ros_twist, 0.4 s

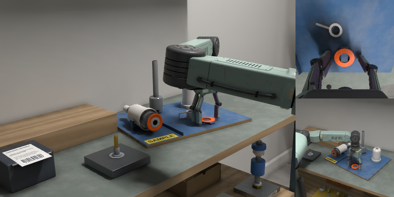R 654 -349 33, 0 0 -100, -51 -86 0, 78. Camera 248 769 421, 48 -84 -26, -87 -49 -4

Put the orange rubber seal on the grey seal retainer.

twist: {linear: {x: 0.000, y: 0.000, z: -0.001}, angular: {x: 0.00, y: 0.00, z: 0.00}}
gripper: {position: 0.046}
